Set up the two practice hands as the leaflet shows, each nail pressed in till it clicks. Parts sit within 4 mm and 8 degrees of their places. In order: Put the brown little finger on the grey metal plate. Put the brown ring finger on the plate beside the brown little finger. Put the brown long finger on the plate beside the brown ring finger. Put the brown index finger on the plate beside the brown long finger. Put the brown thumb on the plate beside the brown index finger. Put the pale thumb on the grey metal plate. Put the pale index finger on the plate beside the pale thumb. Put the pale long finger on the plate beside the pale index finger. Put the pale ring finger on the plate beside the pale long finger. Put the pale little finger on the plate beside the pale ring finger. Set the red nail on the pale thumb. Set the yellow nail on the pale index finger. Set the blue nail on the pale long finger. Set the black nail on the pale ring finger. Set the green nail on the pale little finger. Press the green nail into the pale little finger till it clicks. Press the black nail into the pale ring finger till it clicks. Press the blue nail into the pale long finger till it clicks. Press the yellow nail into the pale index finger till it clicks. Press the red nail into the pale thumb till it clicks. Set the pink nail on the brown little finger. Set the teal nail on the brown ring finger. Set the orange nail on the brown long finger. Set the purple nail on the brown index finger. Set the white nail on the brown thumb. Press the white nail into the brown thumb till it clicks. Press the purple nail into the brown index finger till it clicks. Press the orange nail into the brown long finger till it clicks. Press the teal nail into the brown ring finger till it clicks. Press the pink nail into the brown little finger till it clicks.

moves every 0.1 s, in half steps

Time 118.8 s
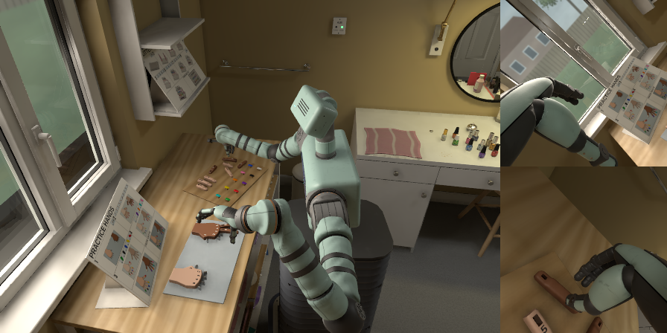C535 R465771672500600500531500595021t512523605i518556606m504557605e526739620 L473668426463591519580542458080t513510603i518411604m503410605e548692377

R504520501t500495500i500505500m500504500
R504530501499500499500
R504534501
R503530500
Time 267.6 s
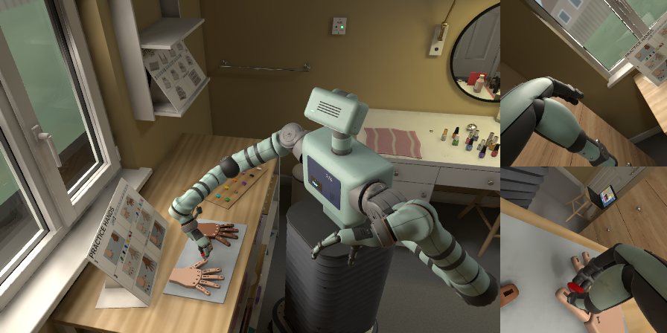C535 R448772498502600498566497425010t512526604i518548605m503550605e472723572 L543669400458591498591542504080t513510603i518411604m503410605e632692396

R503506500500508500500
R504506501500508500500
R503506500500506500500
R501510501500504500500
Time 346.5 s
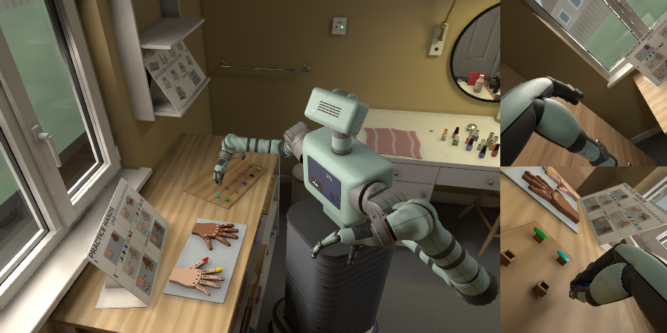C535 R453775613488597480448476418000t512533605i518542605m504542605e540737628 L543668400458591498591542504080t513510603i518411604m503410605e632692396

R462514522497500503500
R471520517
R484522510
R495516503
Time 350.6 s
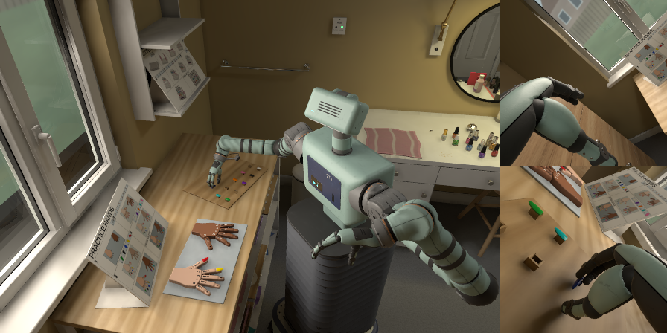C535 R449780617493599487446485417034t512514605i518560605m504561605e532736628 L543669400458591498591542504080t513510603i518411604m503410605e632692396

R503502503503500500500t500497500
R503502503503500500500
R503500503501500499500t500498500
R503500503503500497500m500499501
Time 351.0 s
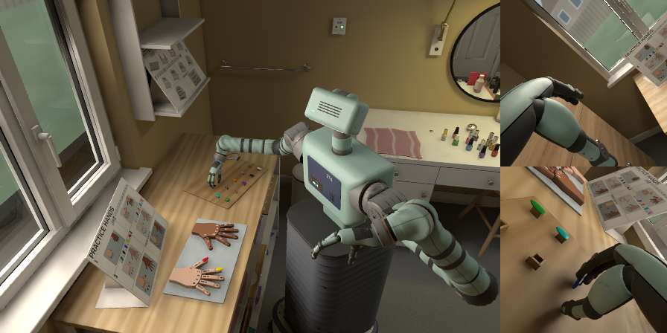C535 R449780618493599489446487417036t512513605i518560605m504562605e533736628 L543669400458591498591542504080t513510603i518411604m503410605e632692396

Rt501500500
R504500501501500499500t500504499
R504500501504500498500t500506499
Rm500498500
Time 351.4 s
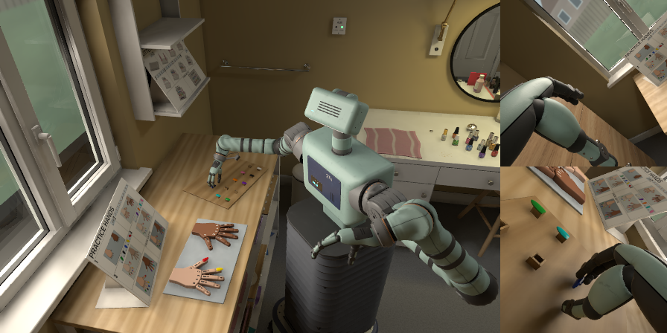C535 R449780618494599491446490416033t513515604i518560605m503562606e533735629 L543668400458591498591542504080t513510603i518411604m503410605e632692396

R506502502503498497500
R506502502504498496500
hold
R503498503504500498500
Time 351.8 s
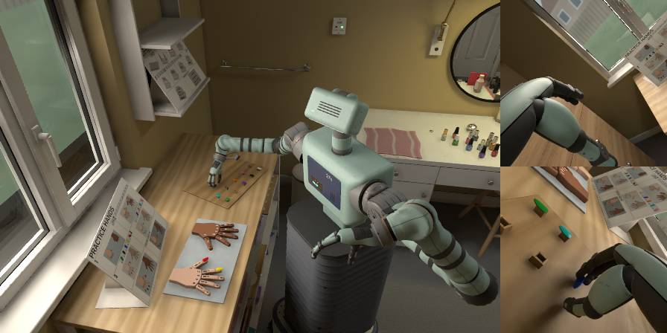C535 R450780618496600493446492416030t513518604i518560605m503561605e532735629 L543668400458591498591542504080t513510603i518411604m503410605e632692396

Rm501498500
R504498501503500497500
R504500501503500497500
R503500503
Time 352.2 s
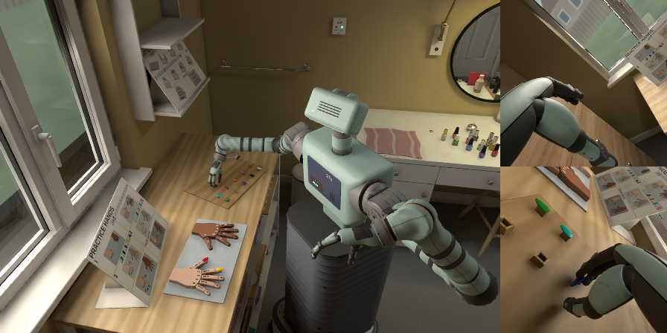C535 R450780618498600496446495416029t513518604i518561605m503560605e533734630 L543668400458591498591542504080t513510603i518411604m503410605e632692396

R503498503501500499500m501500500
R506498505
R507500507i499500500
R507500507
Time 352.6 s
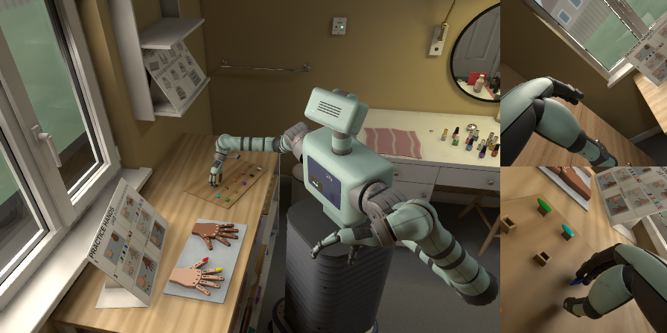C535 R451780619498600496446496416030t513518604i518561605m504560605e533734630 L543668400458591498591542504080t513510603i518411604m503410605e632692396

R509498508
Rm500500499
Ri499498500
hold
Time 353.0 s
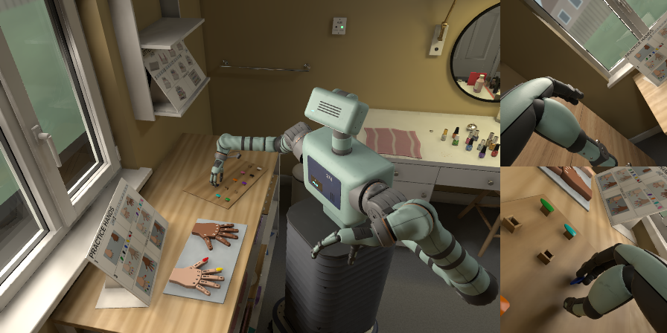C535 R452780620498600496446496416030t513518604i518562605m504560605e534733630 L543668400458591498591542504080t513510603i518411604m503410605e632692396

hold
Ri499498500m500501500
Rm500501501
Ri499498500
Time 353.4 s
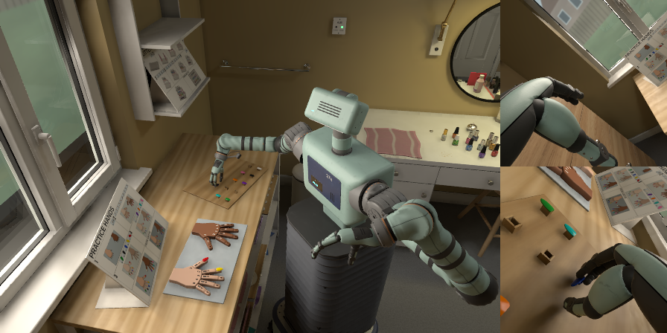C535 R452780620498600496446496416030t513518604i517561606m503561605e534733631 L543668400458591498591542504080t513510603i518411604m503410605e632692396

hold
hold
R497498503
R495496506
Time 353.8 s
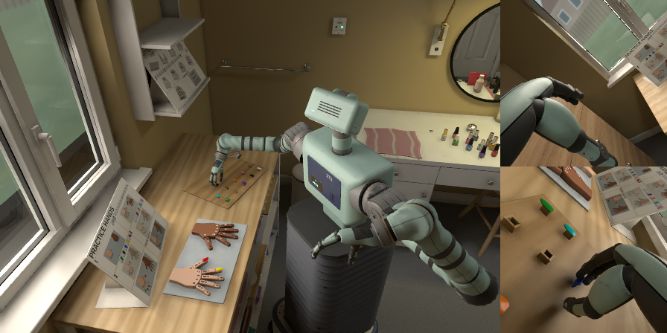C535 R452780620498600496446496416030t513518604i517561606m503561605e534733631 L543668400458591498591542504080t513510603i518411604m503410605e632692396

R493492507
R493490507
R496488507i500499499
R499488507
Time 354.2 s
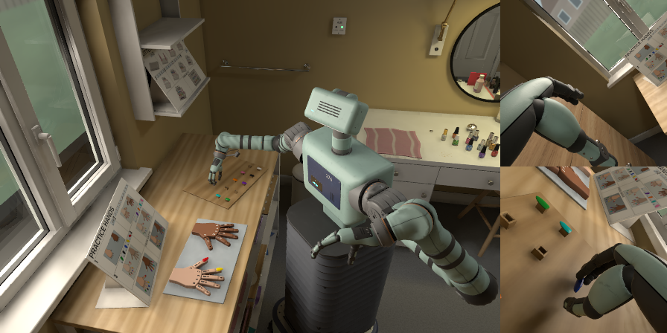C535 R450778622498600496446496416029t513518604i517559605m503561605e532732631 L543668400458591498591542504080t513510603i518411604m503410605e632692396

R501488508i501501500
R502490507
R502492504
Ri500501500
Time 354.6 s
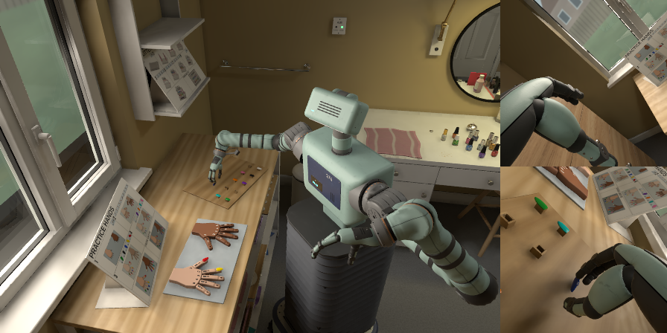C535 R450777623498600496446496416030t513518604i518560605m503561605e532731632 L543668400458591498591542504080t513510603i518411604m503410605e632692396

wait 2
Rt500499501i500502501m500499500
Rt500493502i499509502m500492495
Rt500483501i497518501m501479480
Rt500477499i496523498m501479468
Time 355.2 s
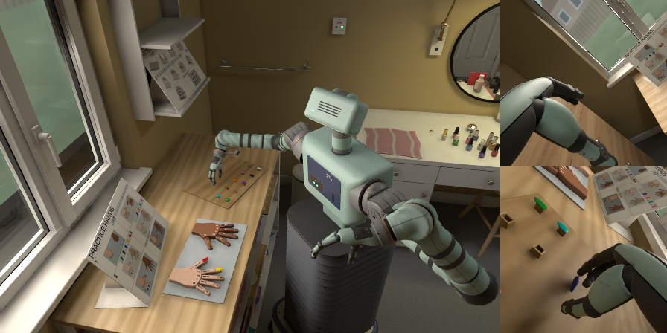C535 R450777623498600496446496416037t512511606i517570607m503550598e532731632 L543668400458591498591542504080t513510603i518411604m503410605e632692396

Rt500479498i496519497m502487468
Rm501495480
hold
Rm500499495
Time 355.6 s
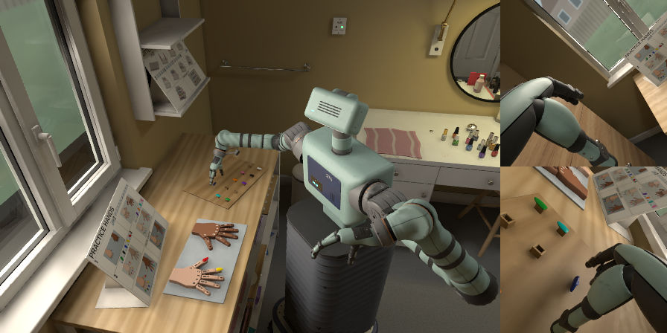C535 R450777623498600496446496416059t512491604i513589604m505536566e532731632 L543668400458591498591542504080t513510603i518411604m503410605e632692396

Rt500499500m500500496
hold
hold
hold
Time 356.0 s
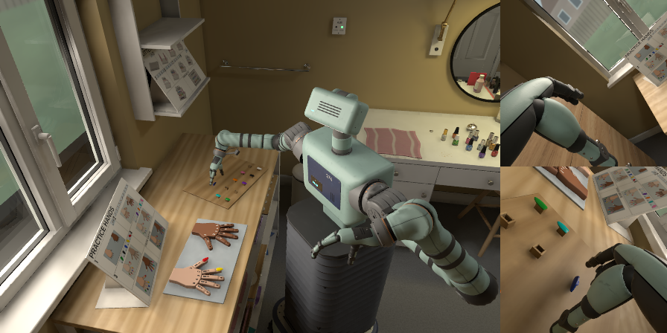C535 R450777623498600496446496416060t512490603i513589604m505537563e532731632 L543668400458591498591542504080t513510603i518411604m503410605e632692396

R500482500t500506501i500490501
R500470500501498501500t500511501i500485501
R503470500501492501500t500512501i500485501
R503476500500482500500i500487500
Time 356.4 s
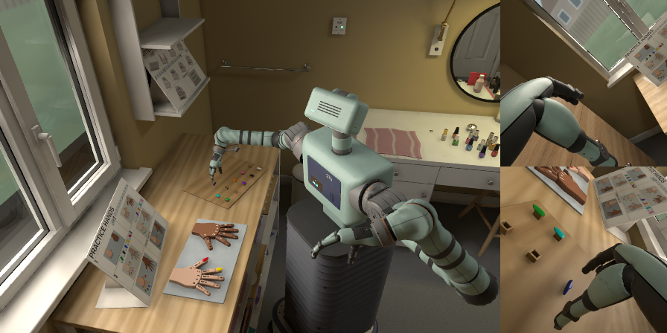C535 R451772623498600497450496413041t512501606i513573605m505537562e532729633 L543668400458591498591542504080t513510603i518411604m503410605e632692396

R500482500501472499500t500506499i500487500
R499488499501468499500t500504499i500488500
R497492500500464500500t500508499i500495500
R496494499500462500500t500510500i500496500
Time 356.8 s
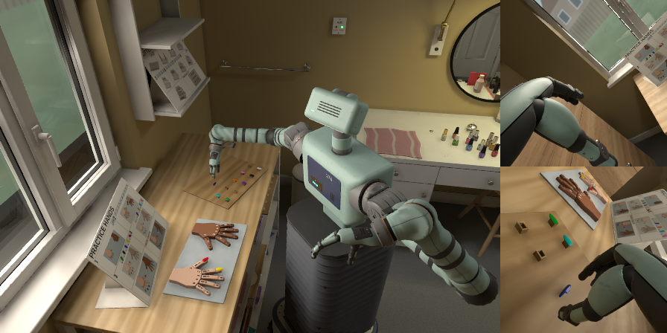C535 R450770623499600497474497403028t512509605i513561605m505536562e525725634 L543668400458591498591542504080t513510603i518411604m503410605e632692396

R496496496501464499500t500510500
R496500496501464499500t501500500
R497500497501462501500t500502499i500495499m500500498
R497502497501462501500t500502500i500499500m500501500
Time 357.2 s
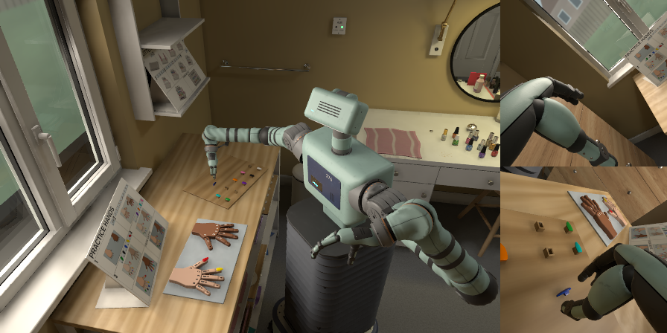C535 R449770622500600498503498400021t513514604i513558605m505536561e516722633 L543668400458591498591542504080t513510603i518411604m503410605e632692396

R497502497501464499500t500505500m500500501
R499502499501464499500t500505500m500500501
R499502499501464501500t500503500i500498500
R497502497501464501500t500503499i500496499m500500498
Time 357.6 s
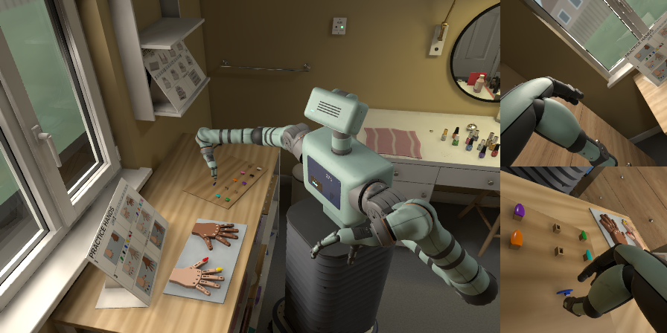C535 R448772622500600498531498405016t513518604i513558605m505536562e508720629 L543668400458591498591542504080t513510603i518411604m503410605e632692396

R498502496501462501500t500501500i500501500m500500501
R500502497503462500500m500500501
R499502499503464500500m500500501
R499504499501464501500
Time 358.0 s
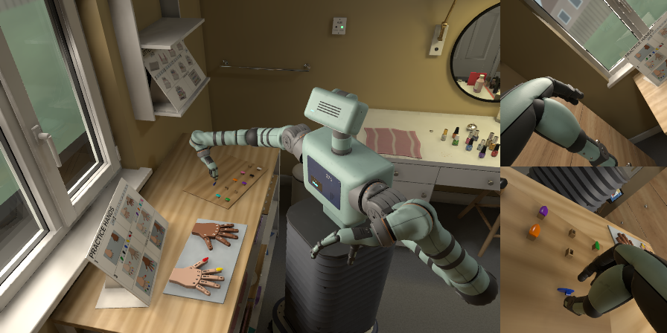C535 R447773621500600499557499418016t513519604i513559605m505536563e501719626 L543668400458591498591542504080t513510603i518411604m503410605e632692396

R499504499501462501500
R497502497500462500500
R498502496500464500500e478486489
R500502497501466501500e483482495
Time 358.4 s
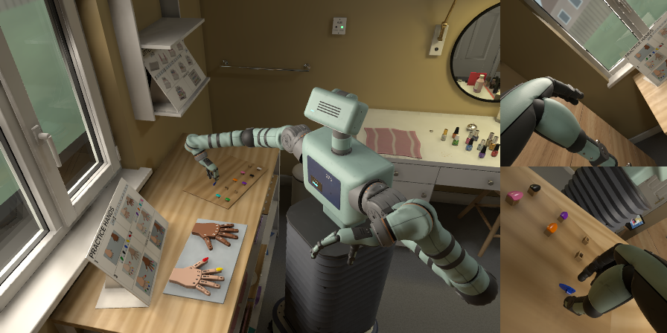C535 R446775621500600500578500438016t513519604i513559605m505536563e496718622 L543668400458591498591542504080t513510603i518411604m503410605e632692396

R500502500501470501500
R500502500501474501500
R500500497500480500500e491494495
R501498499500488500500
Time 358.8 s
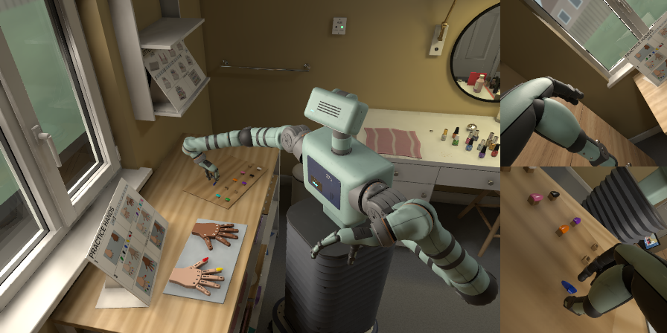C535 R446776621500600500588500453016t513519604i513559605m505536563e493716621 L543668400458591498591542504080t513510603i518411604m503410605e632692396

R500498500499494501500
hold
hold
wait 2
R503496500
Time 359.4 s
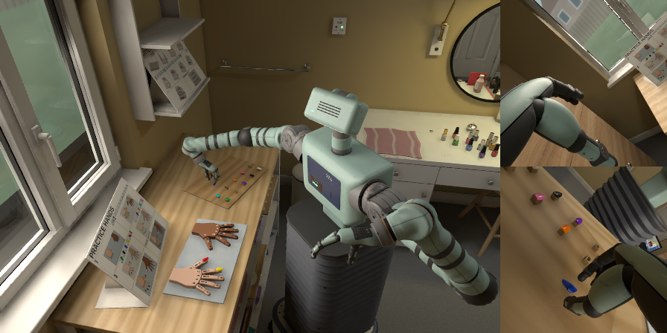C535 R446776620500600499589500455016t513519604i513559605m505536563e493716621 L543668400458591498591542504080t513510603i518411604m503410605e632692396

hold
R504496501
hold
hold
hold
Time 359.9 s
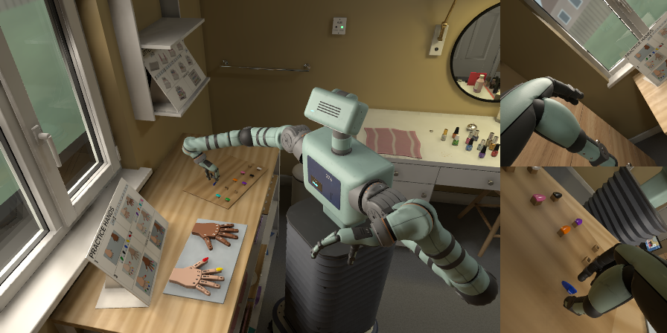C535 R446776621499600499589500455016t513519604i513559605m505536563e493716621 L543668400458591498591542504080t513510603i518411604m503410605e632692396

R500502500
R500508500
R500510500
R499508501
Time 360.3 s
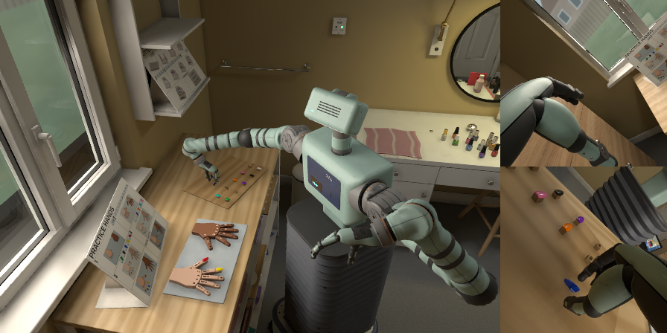C535 R446777621500600499589500455016t513519604i513559605m505536563e493717620 L543668400458591498591542504080t513510603i518411604m503410605e632692396

R497506503
R495502503
R493500505
R495498506
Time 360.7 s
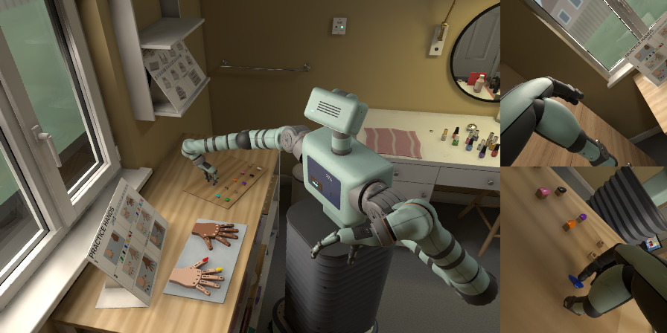C535 R444779621500600499589500455016t513519604i513559605m505536563e491718618 L543668400458591498591542504080t513510603i518411604m503410605e632692396

hold
hold
hold
hold
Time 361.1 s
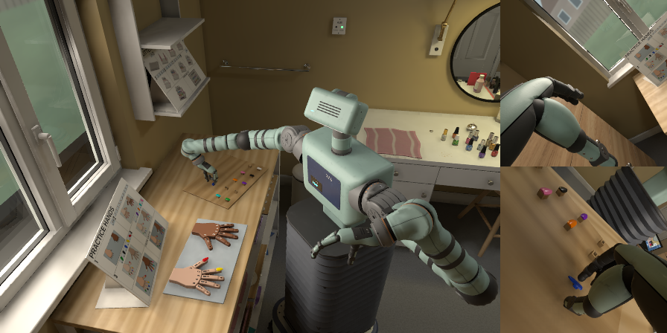C535 R444779622500600499589500454016t513519604i513559605m505536563e490718617 L543668400458591498591542504080t513510603i518411604m503410605e632692396

R497494503
R493492505
R492492506
R492496506
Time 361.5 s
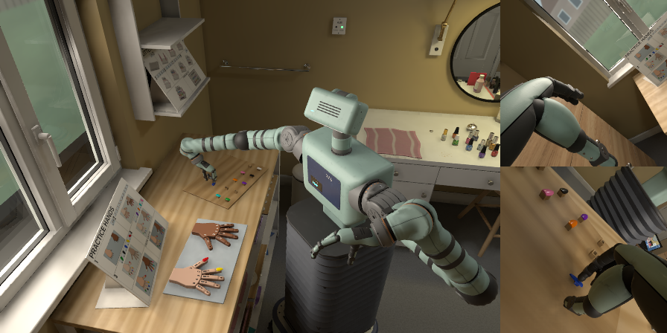C535 R442778623500600499589500454016t513519604i513559605m505536563e488717615 L543668400458591498591542504080t513510603i518411604m503410605e632692396

R495500503
R499502501
R501502501
hold
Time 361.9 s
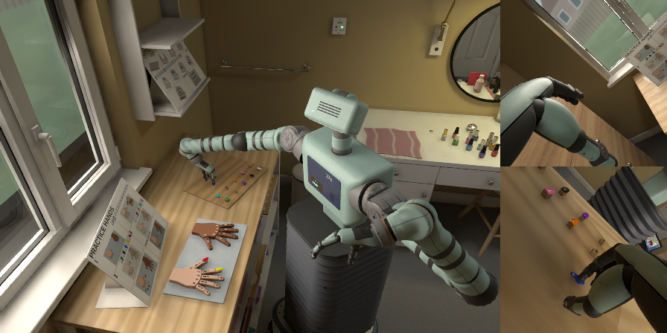C535 R441779623500600499589500454016t513519604i513558605m505536563e486717613 L543668400458591498591542504080t513510603i518411604m503410605e632692396

hold
hold
hold
R500500503501500501500
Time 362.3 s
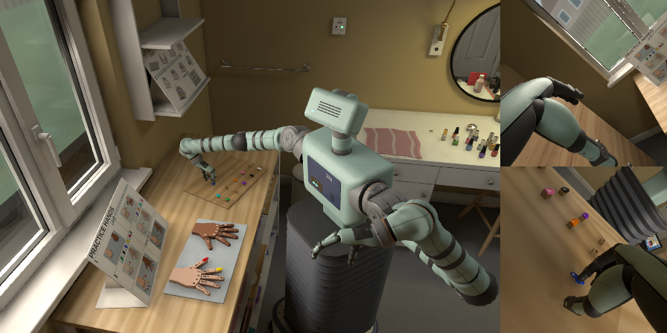C535 R441779623500600500589500454016t513519604i513558605m505536563e486717613 L543669400458591498591542504080t513510603i518411604m503410605e632692396

R499500501
R499502501i499502501
R499502501
R499502501
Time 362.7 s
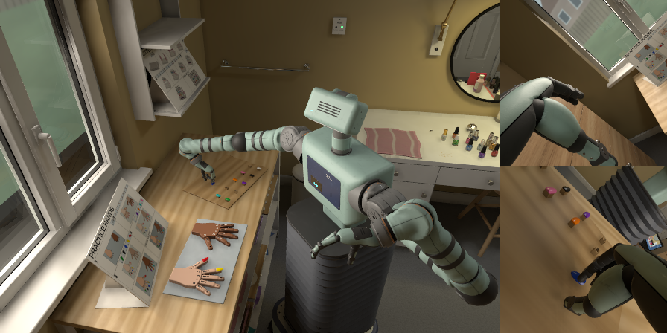C535 R441779624499600500589501454015t513519604i513557605m505536562e485717612 L543668400458591498591542504080t513510603i518411604m503410605e632692396

hold
Ri499505500
R501498501i500501500
hold
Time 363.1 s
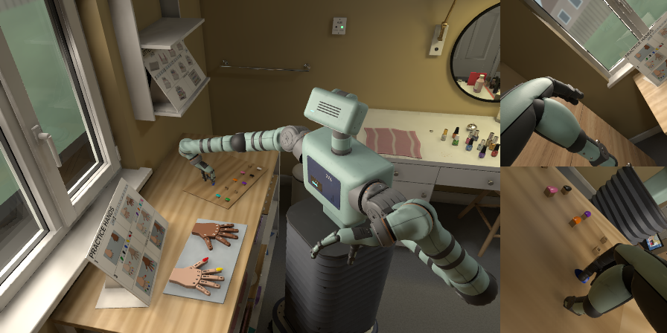C535 R440780624499600500589501454017t513519604i512560606m505536562e484717611 L543668400458591498591542504080t513510603i518411604m503410605e632692396

hold
R501492499i500499500
R503486500
R507482498
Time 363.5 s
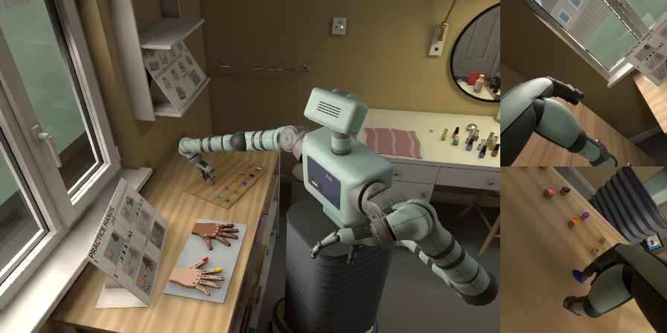C535 R440778624499600500589501454016t513519604i513560606m505536562e485716612 L543668400458591498591542504080t513510603i518411604m503410605e632692396

R511480496
R517482493
R522486490
R522490490e522488530
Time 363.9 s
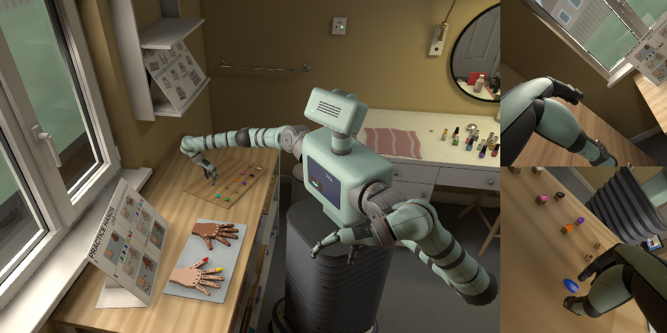C535 R444775622499600501589501455016t513519604i513560606m505536562e491716619 L543668400458591498591542504080t513510603i518411604m503410605e632692396

R517492493e516486522
R510494495
R504496498
hold
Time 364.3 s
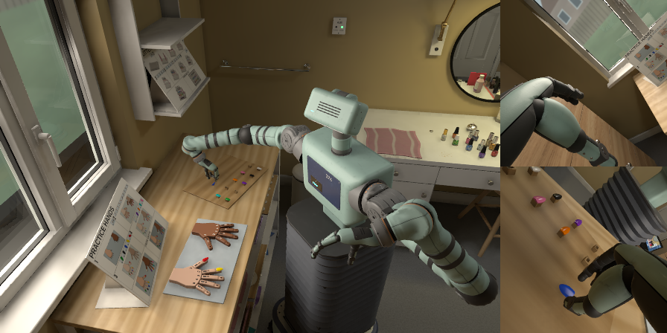C535 R446774621499600500589501455016t513519604i513560606m505536562e493714622 L543668400458591498591542504080t513510603i518411604m503410605e632692396

hold
R496502502
R489506504
R486506504
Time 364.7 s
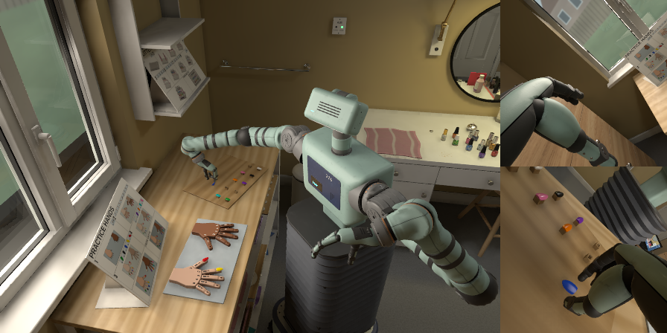C535 R444776622499600500589500454016t513519604i513560606m505536562e491714620 L543668400458591498591542504080t513510603i518411604m503410605e632692396

R488508505
R489508504
R492508503
R497506500
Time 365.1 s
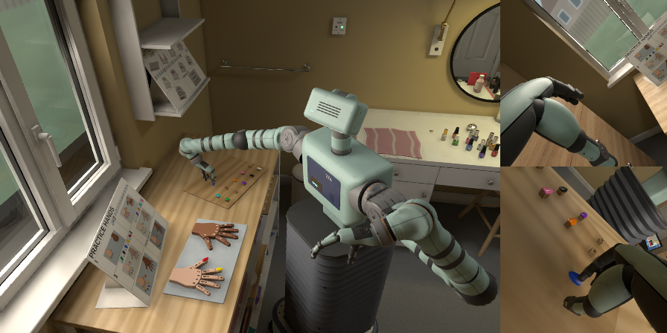C535 R441778622499600500589500454016t513519604i513560606m505536562e487716615 L543668400458591498591542504080t513510603i518411604m503410605e632692396

R500504500
hold
hold
hold
R503498500i500500499
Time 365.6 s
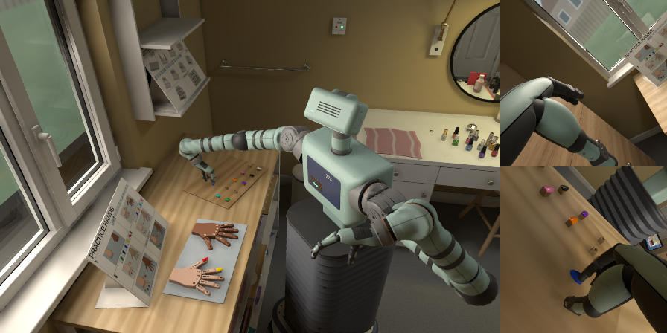C535 R441779622499600500589501455016t513519604i513559606m505536562e486716614 L543668400458591498591542504080t513510603i518411604m503410605e632692396

hold
R506500500
hold
R504498498i500501501
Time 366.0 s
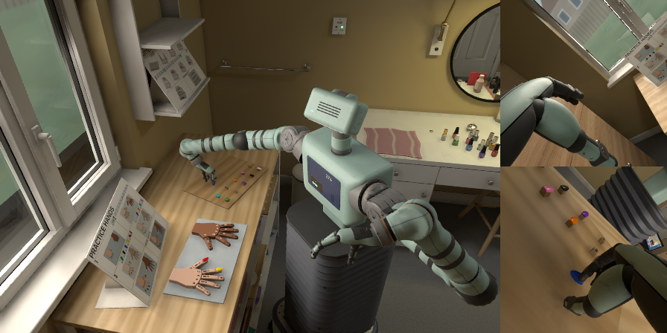C535 R442779622499600500589501454015t513519604i513558605m505536562e487717615 L543668400458591498591542504080t513510603i518411604m503410605e632692396

R504498498
R504498498
R506498500
R506498500i500503500
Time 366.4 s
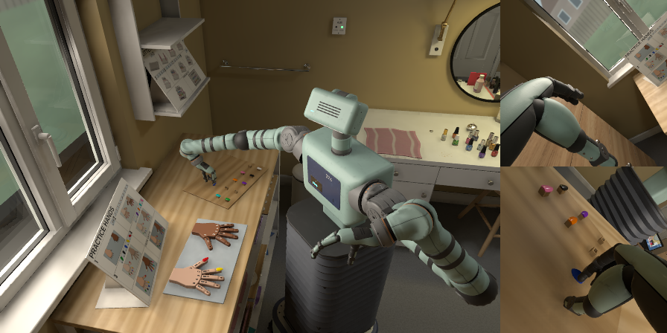C535 R442779622499600500589501454016t513519604i513559606m505536562e488717615 L543668400458591498591542504080t513510603i518411604m503410605e632692396

R506496500i500501500
hold
R504496498i500499500
hold
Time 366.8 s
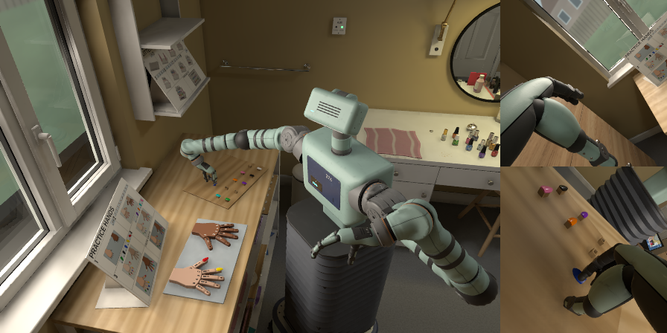C535 R443779621499600500589501454016t513519604i513560606m505536562e489717616 L543668400458591498591542504080t513510603i518411604m503410605e632692396

hold
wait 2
R503494500
hold
R501494501
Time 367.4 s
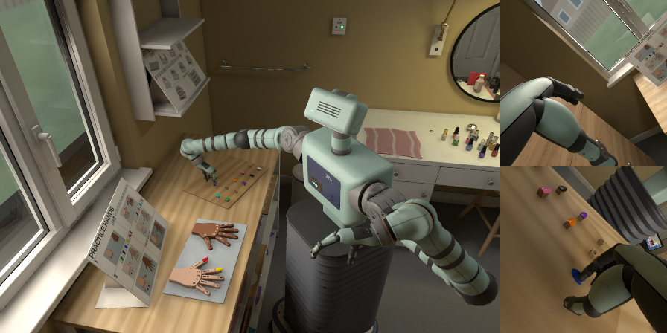C535 R443779621499600500589501454016t513519604i513559605m505536562e489716617 L543668400458591498591542504080t513510603i518411604m503410605e632692396

R503494500
R504494498
hold
R504496498
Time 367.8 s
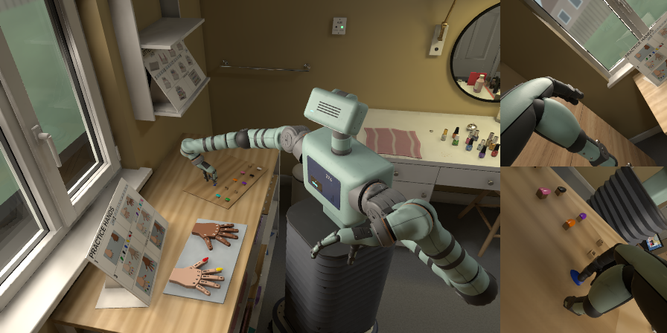C535 R443778621499600500589501454016t513519604i513559605m505536562e490716618 L543668400458591498591542504080t513510603i518411604m503410605e632692396

hold
R504498498
R504500498
hold
